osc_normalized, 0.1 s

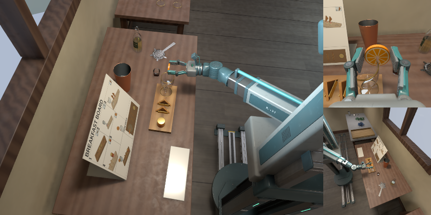R 410 598 1018, 5 99 -12, 100 -5 1, 52. Base. Camera -442 607 2046, 51 1 -86, 10 -99 4

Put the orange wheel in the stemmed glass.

[0.000, 0.000, -0.013, 0.000, 0.000, 0.000, -0.03, 0.000, 0.000, 0.000]
